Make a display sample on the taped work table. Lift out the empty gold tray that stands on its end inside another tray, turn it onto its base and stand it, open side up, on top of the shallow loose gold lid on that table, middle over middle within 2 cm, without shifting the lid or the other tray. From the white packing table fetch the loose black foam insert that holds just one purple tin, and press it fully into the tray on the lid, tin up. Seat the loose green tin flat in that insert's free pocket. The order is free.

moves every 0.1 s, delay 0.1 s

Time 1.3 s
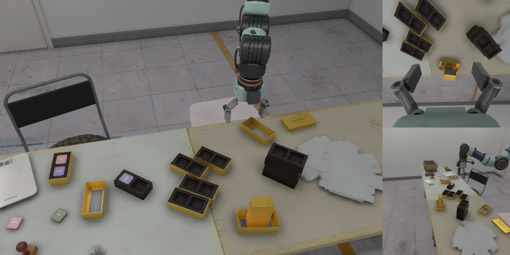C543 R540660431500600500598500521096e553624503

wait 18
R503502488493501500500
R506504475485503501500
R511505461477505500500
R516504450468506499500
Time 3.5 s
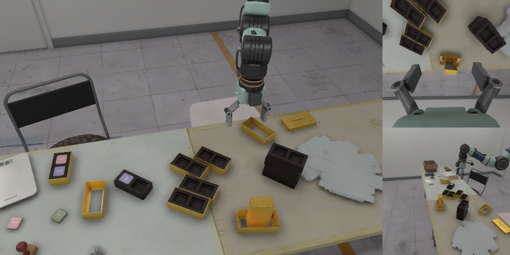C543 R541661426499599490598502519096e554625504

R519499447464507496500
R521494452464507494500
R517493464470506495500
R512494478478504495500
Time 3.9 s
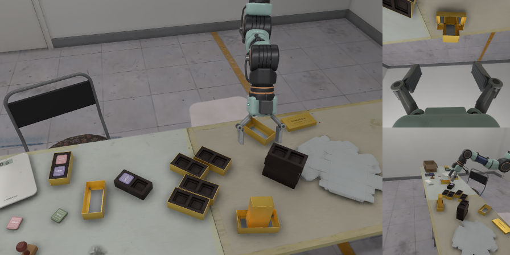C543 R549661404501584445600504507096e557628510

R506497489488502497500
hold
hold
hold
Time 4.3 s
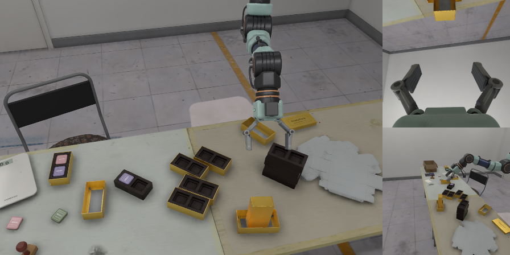C543 R552659398502571430600500502096e558630514

R500499500
hold
hold
R500502500
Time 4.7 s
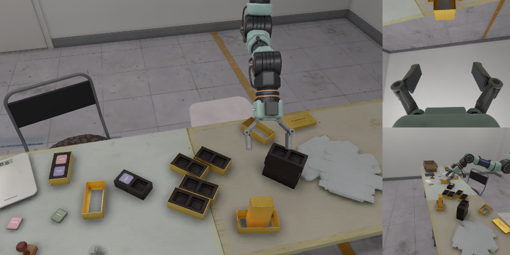C543 R552659398502571430600500502096e558630514

R500506500e500506501
R500512500e500513500
R500517500e500519500
R500521500e500521500
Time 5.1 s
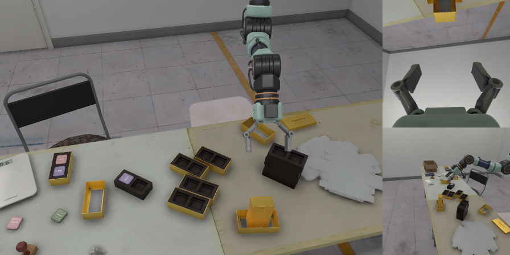C543 R552662398502571430600500502096e558632515

R500525500e500521501
R500525500e500521501
R500523500e500521501
R500522500e500521501
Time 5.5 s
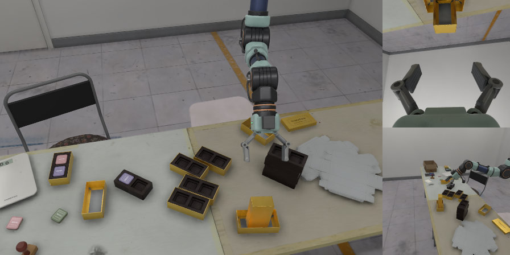C543 R552672398502571429600500502096e558641515

R500519500e500520501
R500519500e500520500
R500521500e500521501
R500521500e500521501
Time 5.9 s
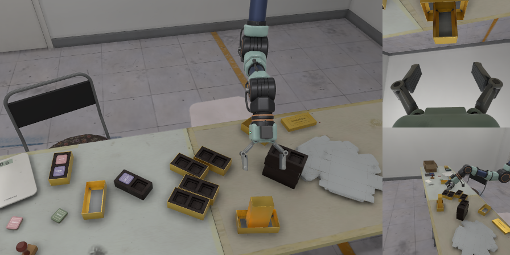C543 R552682398502571429600500502096e558651515

R500520500e500520500
R500519500e500520500
R500520500e500520500
R500519500e500520500
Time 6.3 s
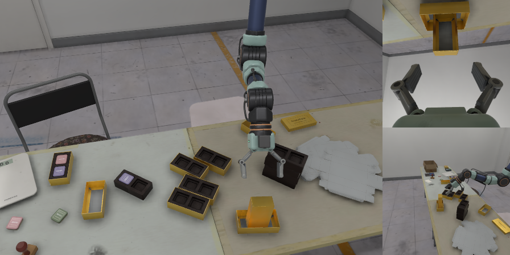C543 R552691398502571429600500502096e558660515

R500519500e500520500
R500520500e500521500
R500521500e500521500
R500518500e500520500
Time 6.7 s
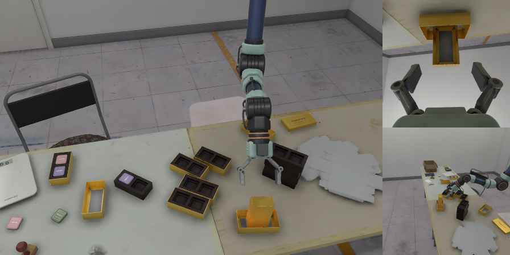C543 R552700398502571429600500502096e558669515

R500513500e500519500
R500506500e500511500
hold
hold
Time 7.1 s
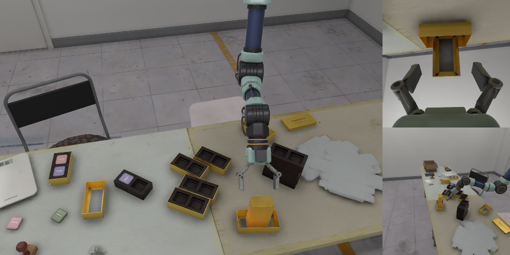C543 R552705398502571429600500502096e558676515

hold
hold
hold
R499507493
R499514487500500500497
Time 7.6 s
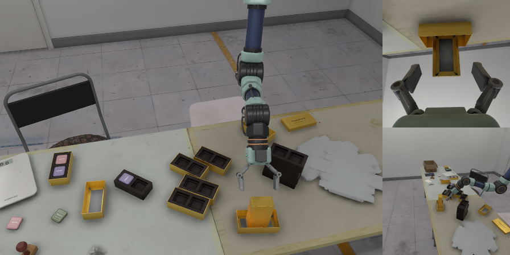C543 R552705398502571429600500502096e558676515

R500516484
R501515485499500500490
R500514486
R500513487500500500491
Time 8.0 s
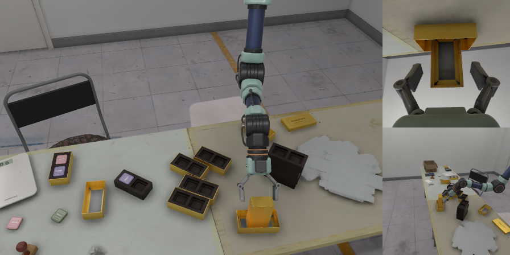C543 R552712392502571429600500503088e558674509

R500512489
R501510490
R500506494
hold
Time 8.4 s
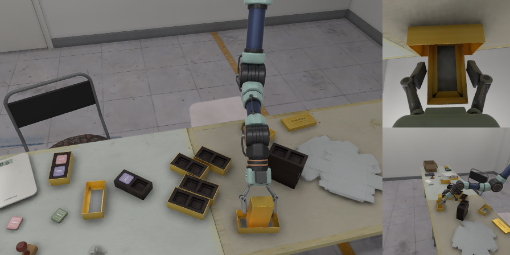C543 R552717387502571429600500503079e557671504

hold
hold
R501500500500500500485
hold
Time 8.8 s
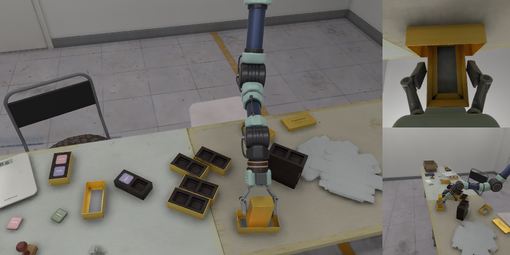C543 R552717386502571429600500503079e557671503

hold
hold
R500499500
R500491500500500500497
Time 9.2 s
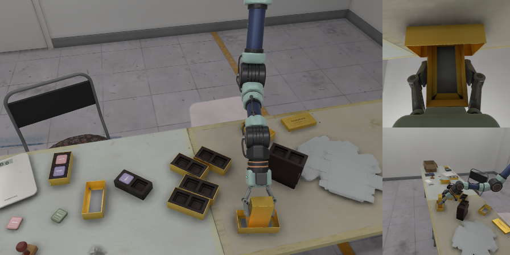C543 R552717386502571429600500503065e557671503

R499482500
R499474500500500500496
R500469500500500500509
R500472500500500500490
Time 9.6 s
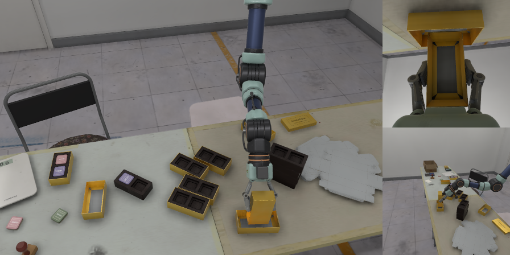C543 R552708386502571429600500503064e557671504

R500480499
R500490499
hold
R500500500500500500510
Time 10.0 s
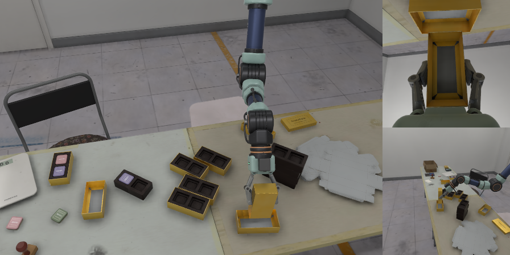C543 R552701386502571429600500503063e557671503

hold
hold
R500501500500500500493
hold
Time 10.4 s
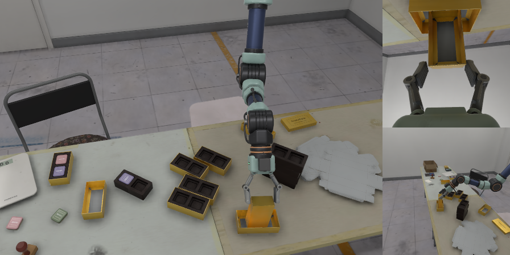C543 R552701386502571429600500502074e557671503

hold
hold
hold
R500502508500500500509
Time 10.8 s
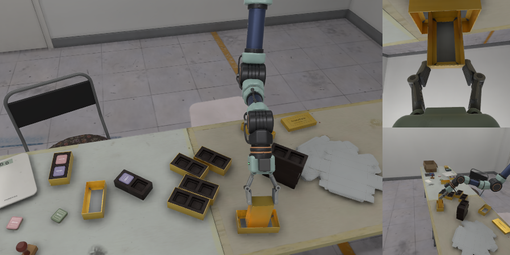C543 R552701386502571429600500502065e557671503

R500505516500500500522
R499507521
R499507522500500500519
R499506520
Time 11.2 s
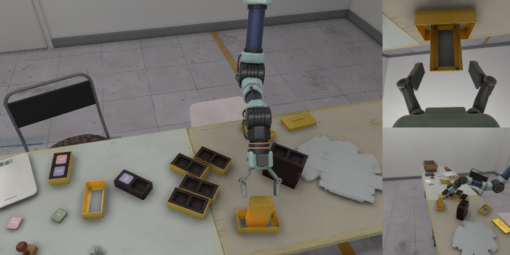C543 R552703393502571429600500503089e557673508

R500505516
R500503508
hold
hold
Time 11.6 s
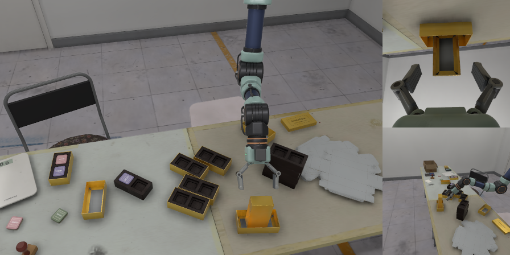C543 R552705399502570429600500503096e558676515

R500507493
R500514487501499500497
R500515483
R500516484500500500490
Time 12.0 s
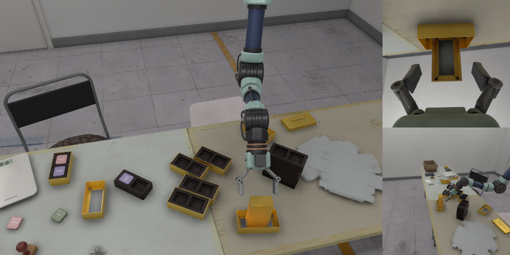C543 R552709395502571430600500503094e558675513

R500515486
R500514487500500500491
R500511488
R500509490
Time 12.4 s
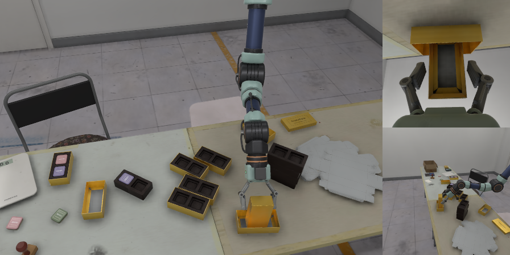C543 R552715389502571430600500503080e557672506

R501506495
hold
R500500500
hold
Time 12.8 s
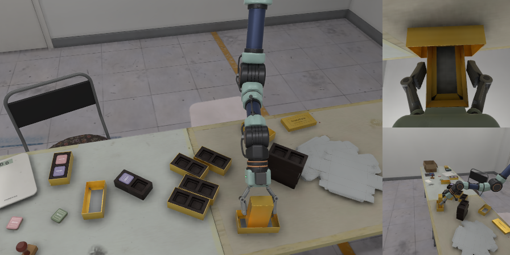C543 R552717387502571430600500503079e557671504

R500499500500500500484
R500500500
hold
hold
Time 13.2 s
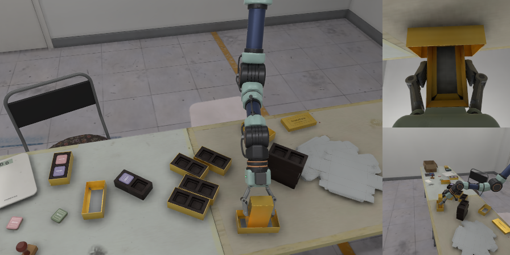C543 R552717387502571430600500503065e557671503

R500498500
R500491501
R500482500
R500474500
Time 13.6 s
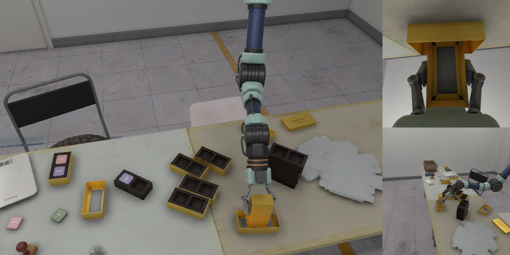C543 R552715387502571430600500503065e557671504

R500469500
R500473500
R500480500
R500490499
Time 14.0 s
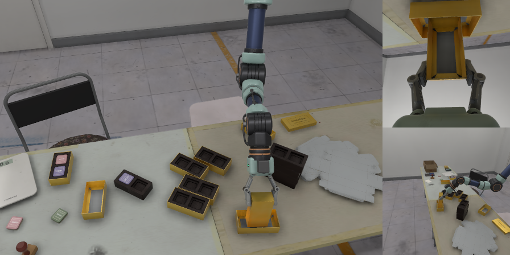C543 R552703387502571430600500503065e557671503

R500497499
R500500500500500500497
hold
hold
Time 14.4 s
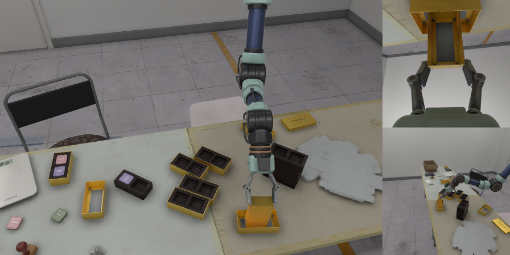C543 R552701387502571430600500503066e557671503

hold
hold
R500503508500501500509
R500506516500501500522
R501509522500501500500
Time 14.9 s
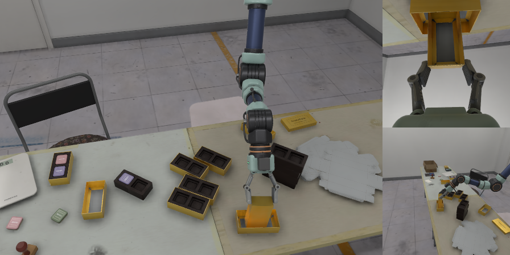C543 R552701387502571429600500503065e557671504

R500507521500502500525
R500506519500502500500
R500505515
R500503508
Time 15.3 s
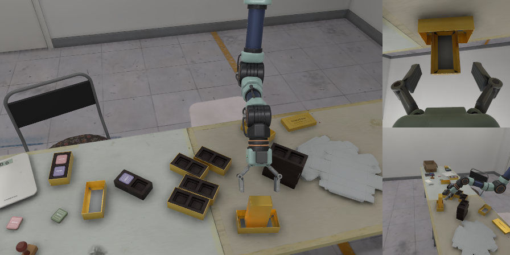C543 R552704397500571429600500500096e558675513

hold
hold
hold
hold
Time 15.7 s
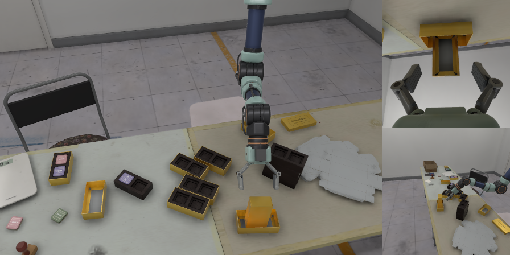C543 R552705399500571429600500500096e558676515

hold
hold
hold
R499506493500501500500
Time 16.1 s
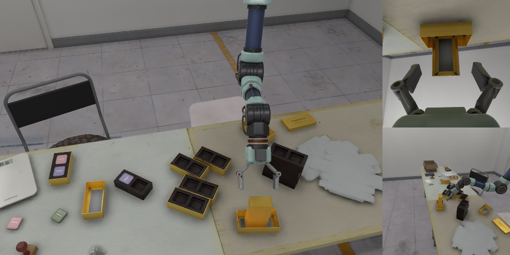C543 R552705399500571429600500500096e558676515

R499513486500501500497
R499516483
R499516484500500500490
R499515485
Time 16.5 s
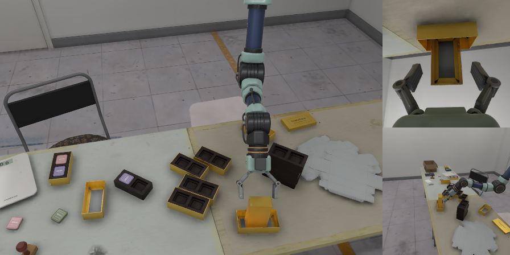C543 R551711393500571429600500499092e558674511

R500513487500500500491
R500511489
R500510490
R500506494
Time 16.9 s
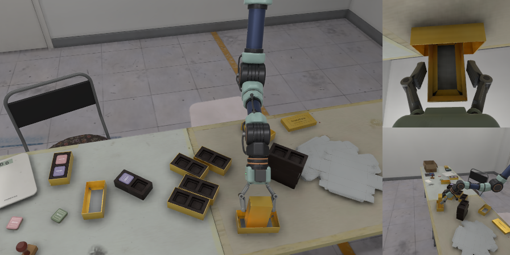C543 R551716387500571429600500499079e557672505

hold
hold
R500500500
R500500499500500500484
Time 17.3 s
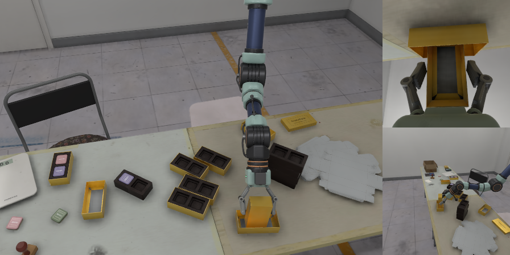C543 R551717387500571429600500499079e557671504

hold
hold
hold
R500498501500500500497
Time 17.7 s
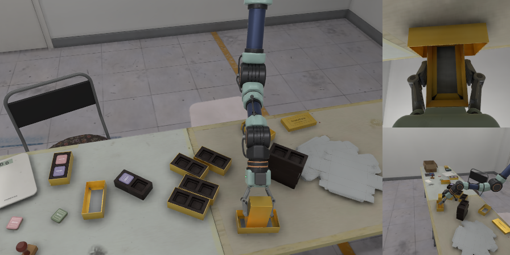C543 R551717386500571429600500499065e557671503

R500491501
R500482500
R500473499
R500469500
